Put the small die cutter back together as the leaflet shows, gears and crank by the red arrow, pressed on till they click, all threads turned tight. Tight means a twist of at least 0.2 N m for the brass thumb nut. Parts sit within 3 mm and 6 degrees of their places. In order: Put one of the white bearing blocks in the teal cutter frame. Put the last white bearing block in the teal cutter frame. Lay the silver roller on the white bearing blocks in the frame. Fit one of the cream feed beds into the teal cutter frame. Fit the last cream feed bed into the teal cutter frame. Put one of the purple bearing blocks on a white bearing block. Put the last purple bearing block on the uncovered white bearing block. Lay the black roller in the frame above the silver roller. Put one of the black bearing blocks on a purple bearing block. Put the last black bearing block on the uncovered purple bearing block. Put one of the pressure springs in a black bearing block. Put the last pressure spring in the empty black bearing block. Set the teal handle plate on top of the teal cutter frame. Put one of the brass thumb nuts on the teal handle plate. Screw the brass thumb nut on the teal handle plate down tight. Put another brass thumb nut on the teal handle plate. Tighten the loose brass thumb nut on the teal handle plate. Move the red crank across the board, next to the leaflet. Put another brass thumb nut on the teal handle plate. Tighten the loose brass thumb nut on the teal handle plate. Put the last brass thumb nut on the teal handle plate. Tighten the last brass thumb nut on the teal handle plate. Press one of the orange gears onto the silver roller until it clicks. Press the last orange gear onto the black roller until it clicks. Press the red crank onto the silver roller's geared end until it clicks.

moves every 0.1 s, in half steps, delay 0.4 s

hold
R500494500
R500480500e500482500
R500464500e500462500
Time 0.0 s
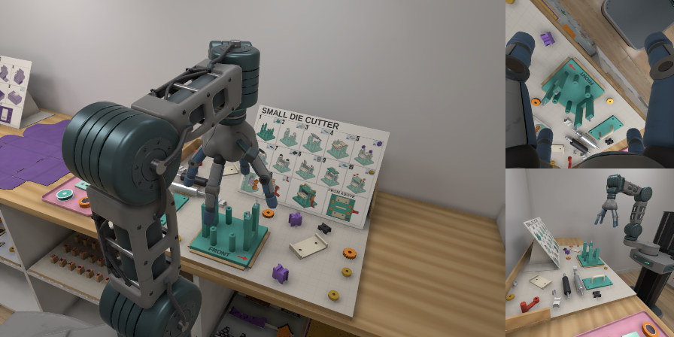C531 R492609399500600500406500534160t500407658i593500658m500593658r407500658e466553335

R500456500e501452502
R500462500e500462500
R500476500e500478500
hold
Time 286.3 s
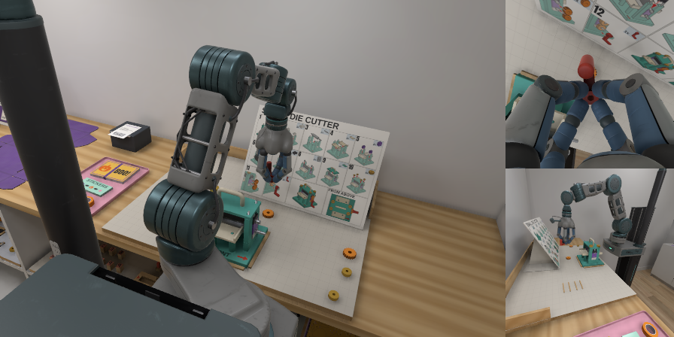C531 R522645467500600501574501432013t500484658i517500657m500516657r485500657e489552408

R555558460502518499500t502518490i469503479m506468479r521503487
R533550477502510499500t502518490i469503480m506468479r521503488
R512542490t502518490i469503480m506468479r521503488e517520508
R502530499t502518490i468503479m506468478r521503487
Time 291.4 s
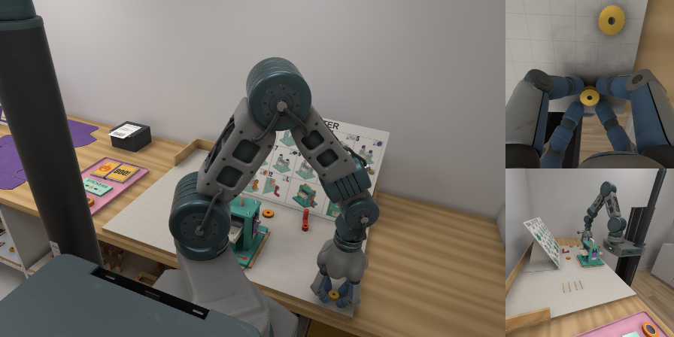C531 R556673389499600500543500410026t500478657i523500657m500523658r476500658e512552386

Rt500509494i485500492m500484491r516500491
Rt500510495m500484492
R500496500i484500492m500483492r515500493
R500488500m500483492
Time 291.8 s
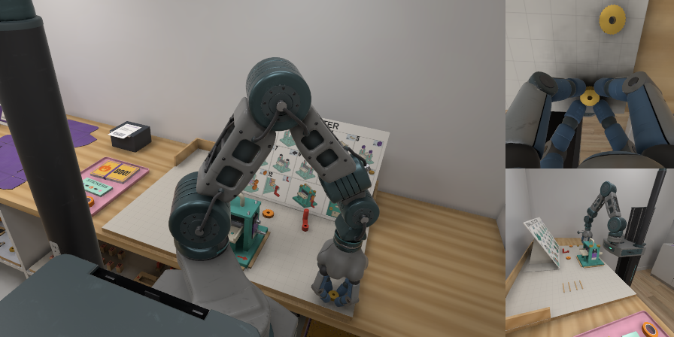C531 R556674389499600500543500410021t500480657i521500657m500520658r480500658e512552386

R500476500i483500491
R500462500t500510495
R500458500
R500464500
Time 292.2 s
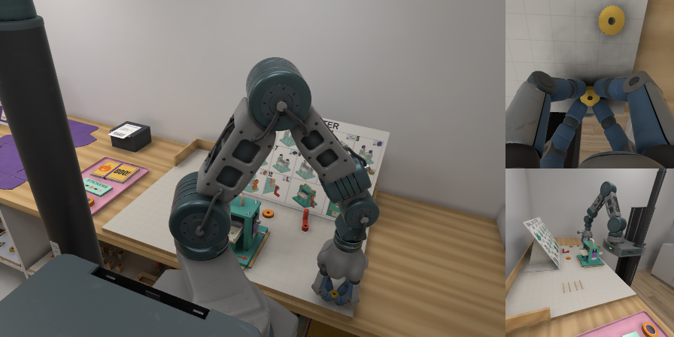C531 R556673389500600500543500410019t500481656i520500657m500518657r482500656e511552386

R500476500
hold
hold
hold
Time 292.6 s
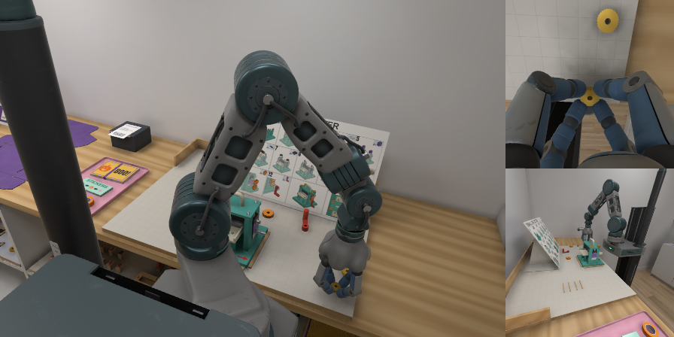C531 R556666389500600500543500410019t500481656i520500656m500518657r482500657e506549385

Ri484500492m501483491
R498498501
R485490510500504500500
R468480521500508500500
R444466536499514498500m501483491
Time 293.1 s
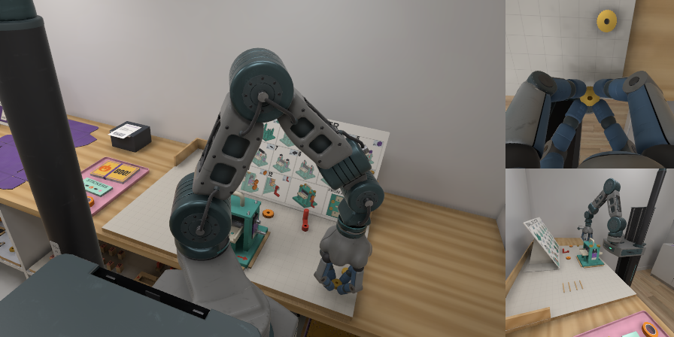C531 R556664389500600500543500410019t500481656i520500656m500518657r482500657e504548385

R427454549499518498500m501483491
R417448556498520501500m501483491
R412446556499522503500m502483491
R414446558499522503500m502483491
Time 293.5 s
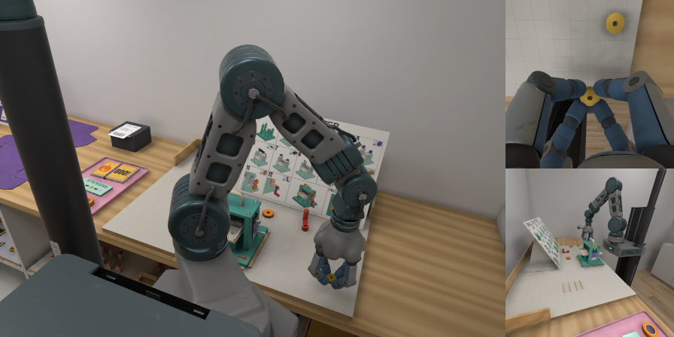C531 R551661392500600500539500408019t500481656i520500656m500518657r482500657e500547385

R412446559498522501500m502483491
R412446559498522501500m502483491r514499493
R412446559500522500500m502483491
R414446558501520502500i484499492m502483490r514499493
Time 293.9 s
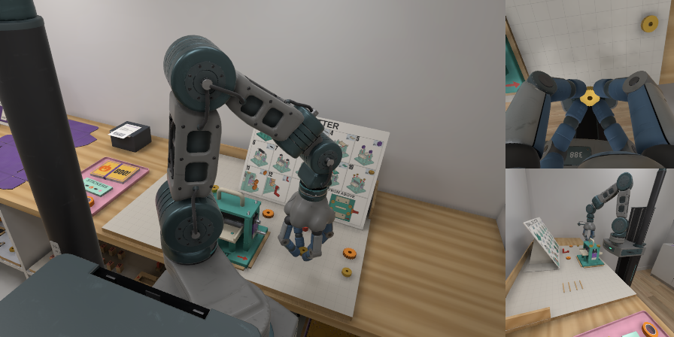C531 R534650403500600499525499403019t500481656i520500656m500518657r482500657e481544383

R416450554499520503500i484499492m502483490r514499493
R435472544499516503500i484499492m502483491r514499493
R457498530498510501500i484499492m502483491r514499493
R479516516501506502500i484499492m502483491r514499493
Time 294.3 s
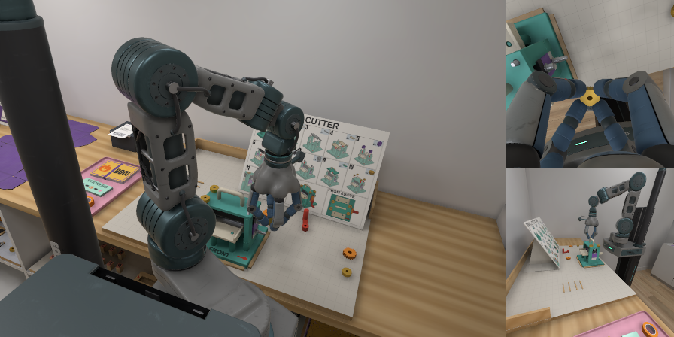C531 R516639415501600498509498400019t500481656i520500656m500518657r482500657e466544374

R494520506501502502500i484499492m502483491r514499493
Ri484499492m502483491r514499493
R503504501i484499492m502483491r514499493
Ri484499492m503483491r514499493
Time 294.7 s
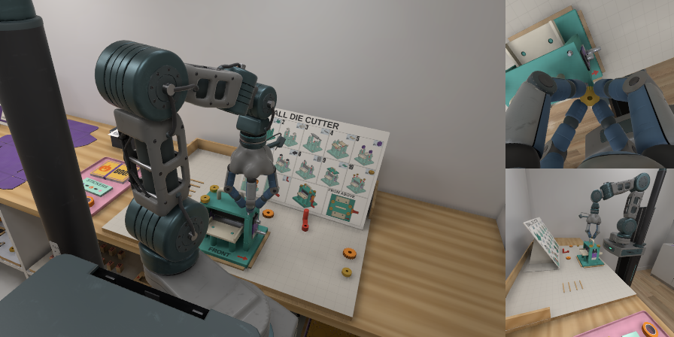C531 R503634423501600497499497400019t500481656i520500656m500518657r482500657e463544370

R500500500i484499492m503483491r514499493
Ri483499492m503483491r514499493
R500502500i483499492m503483491r514499494
R499506498i483499492m503483491r514499494
R499508498501502502500i483499491m503483491r514499493
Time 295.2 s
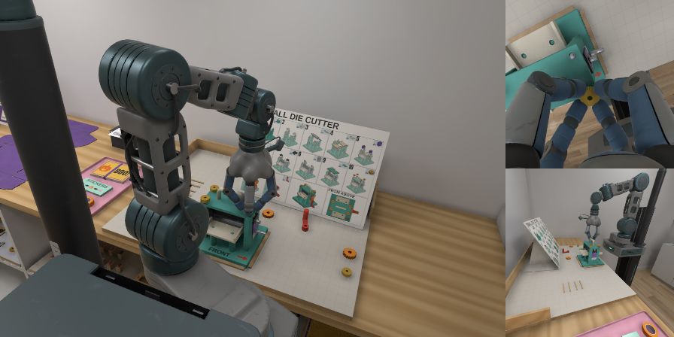C531 R503637424500600498499498400019t500481656i520500656m500518657r482500657e464544371

R500508500i483499492m503483491r514499493
R501506502i483499492m503483491r514499493
R500504500i483499491m503483491r514499493
Ri483499491m503483491r514499493
Ri483499491m503483491r514499493
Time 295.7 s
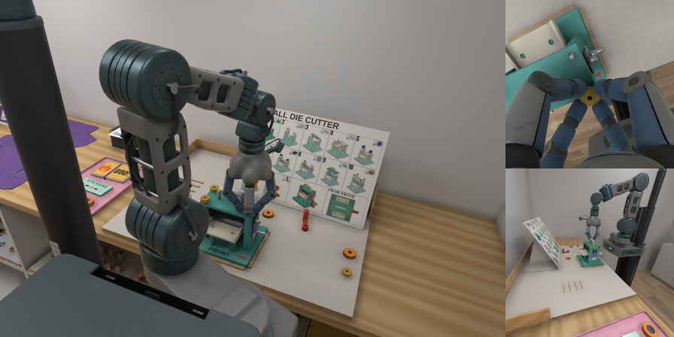C531 R503638423499600498498498400019t500481656i520500656m500518657r482500657e464544371

Ri483499491m503483491r514499493
Ri483499491m503483491r514499493
R500504500i483499491m503483491r513499493
R500506500500504500500i483499491m503483491r513499493
R500504500500524500500i483499491m503483491r513499493
R500502500499546498500t501510496i483499491m503483491r513499493
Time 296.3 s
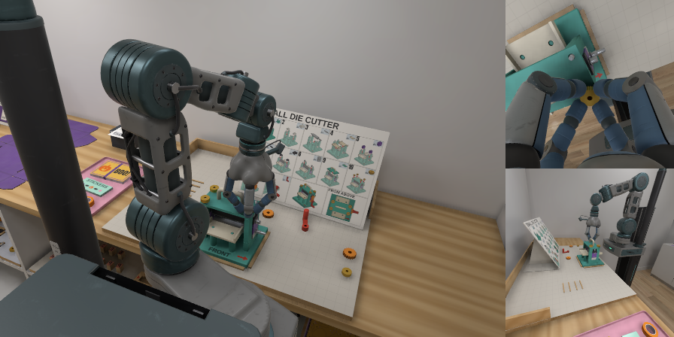C531 R503639424499600498498498400019t500481656i520500657m500518657r482500657e465543372

R500502500499558498500t501510496i483499491m503483491r513499493
R500502500499556498500t500507497i487499494m502487494r510499496
R500502500500536500500t500503499i496500498m501496498r503500499
Rt500499500i501500500m500501500r499500500
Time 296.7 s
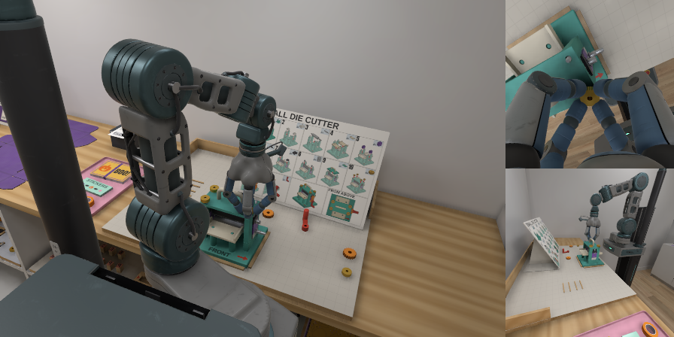C531 R503639424499600498487498401019t500481656i520500656m500518657r482500657e465543372

R499502498500504500500t500497500i503500500m500503500r497500500
hold
hold
hold
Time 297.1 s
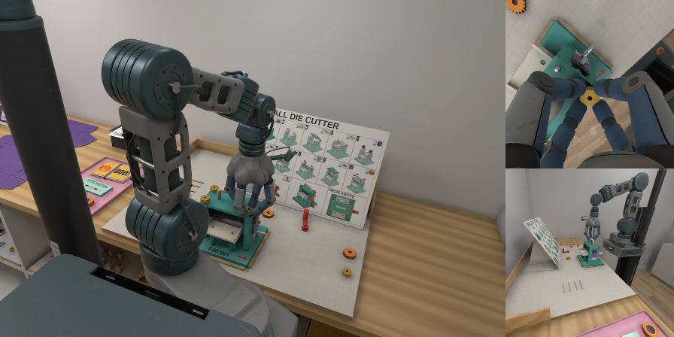C531 R503639424499600498457498410020t500480657i520500657m500519657r481500657e465543372

hold
Rt500499500i501500500m500501500r499500500
hold
Rm500501500r499500500
Ri501500500m500503500r497500500
Rt500499500i502500500m500503500r496500500
Rt500498500m500503500
Rt500498501i502500501
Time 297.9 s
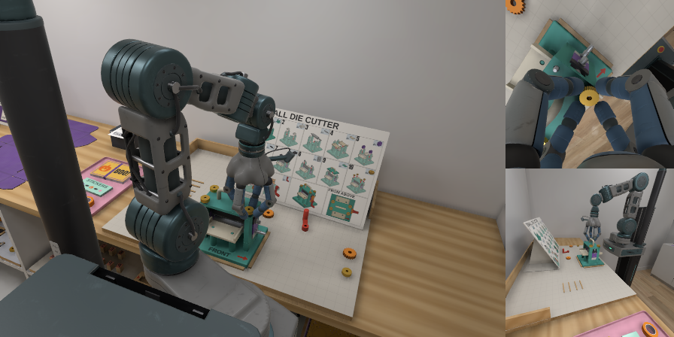C531 R503639423499600498456498410027t500476657i524500657m500522657r478500657e465543372

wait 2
R500482500502500499500
R500468500503492498500t500506500i494500500m500495500r506500500
R500474500503450498500t500512500i488500500m500489501r512500500
R503490501502406499500
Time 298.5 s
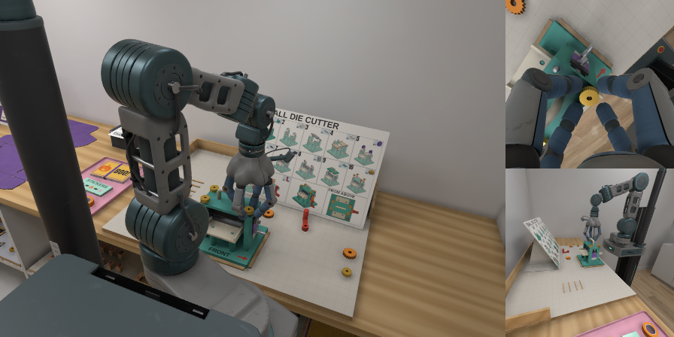C531 R503639423499600498456498410033t500474657i526500657m500526657r474500657e465543372

R503500501498382501500t500504498i493500497m500494498r506500498
R500500500498378501500t500512494i481500490m500482490r518500491
R500500500500378500500t500504499i494500498m500494498r505500498
R500500500500378500500t500509497i487500494m500487494r513500494e497496502
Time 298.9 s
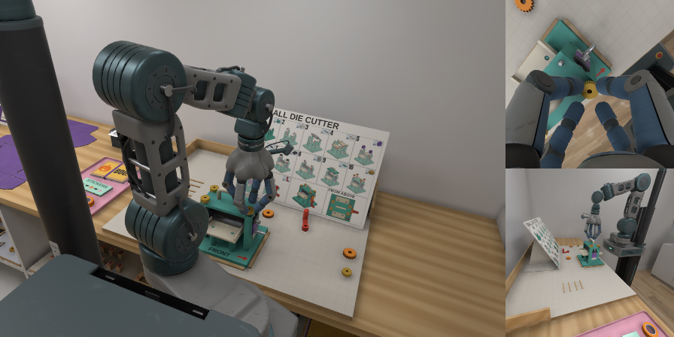C531 R503635424501600500469501405023t500480658i522500658m500522657r479500657e463544369

R502500499499378498500t500503499i496500498m500495498r504500498
R499502498499376498500t500497501i504500502m500504502r496500502
R501500502500376500500t500499500i500500501m500499500r500500501
R501500502498378501500t500501500i499500500r501500500
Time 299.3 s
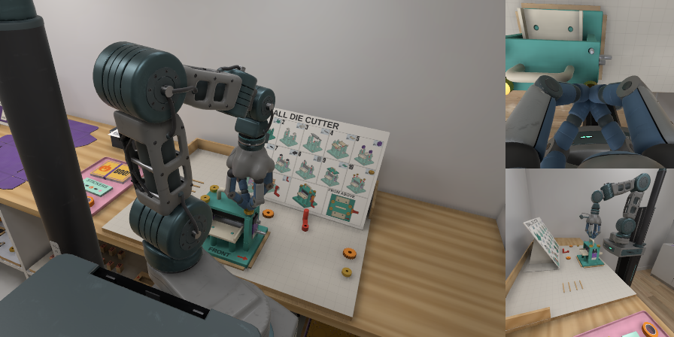C531 R503635424500600500552500414004t500488655i510500655m500511655r489500655e463544369

R499500498497378499500t500504499i495500498m500495498r505500498
R499500498499378498500t500507496i490500494m500489494r510500494
R502500499500378500500t500499501i502500501m500502501r498500501
R500500500498376501500
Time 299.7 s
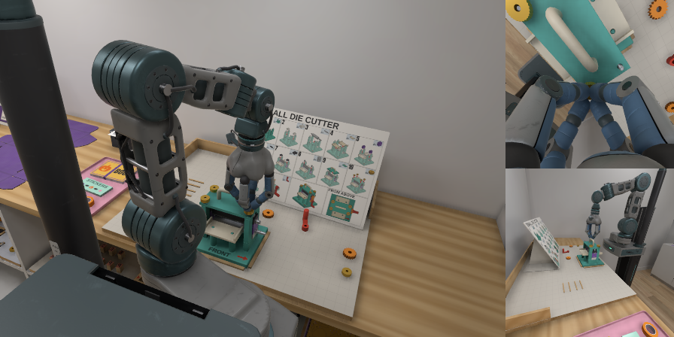C531 R503635424501600501599499486008t500487657i512500656m500513656r487500656e463543369

R500502500497376499500
R500500500499378498500r499500501
R500500500500378500500
R500500500498378501500
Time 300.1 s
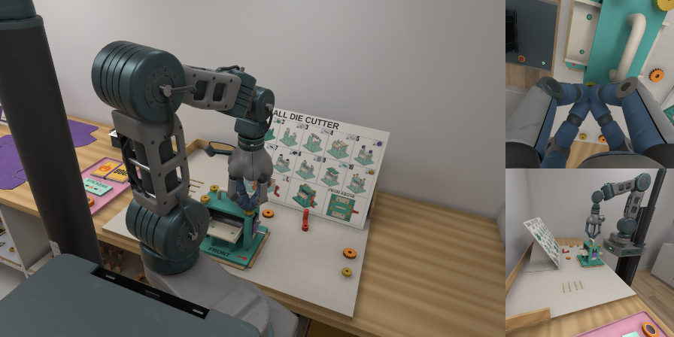C531 R503635424501600501574499568004t500488656i511500656m500511656r489500656e463544369

R501500502497376499500e499498506
R500500500499378498500
R499500498500378500500
R503500501500378500500
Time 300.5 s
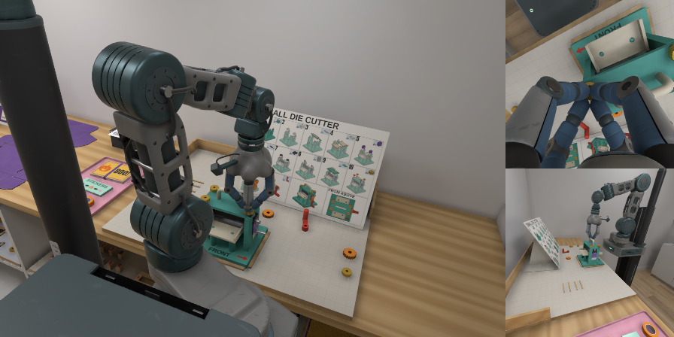C531 R503635424501600501494499600008t500487658i513500657m500514657r486500657e463544369

R503500501499376498500
R499500498499376498500
R499500498499378498500
R501502502498386501500
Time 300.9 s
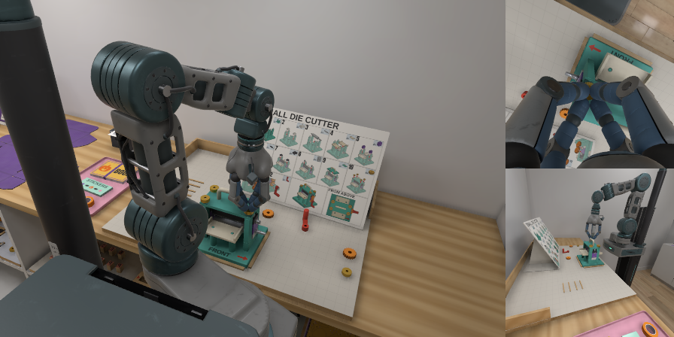C531 R503635423501600500419500559008t500487658i513500657m500514657r486500658e463544369

R500510500500426500500
R500516500500480500500
R500512500500546500500
R500510500500596500500t500499500
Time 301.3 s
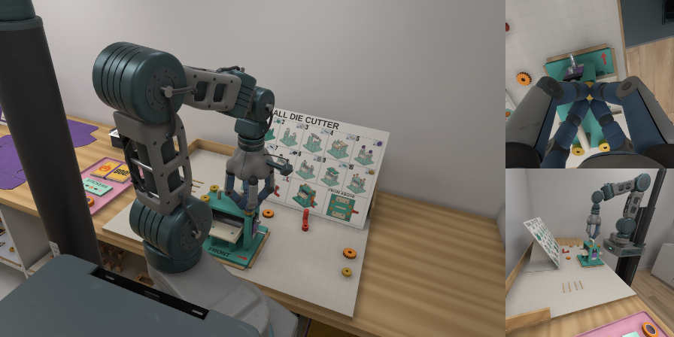C531 R503635423501600500403501474008t500487658i513500657m500514657r486500658e463544369

R500510500500620500500
R500510500501626502500
R500510500501628502500i501500501
R499508498501628502500m500500501
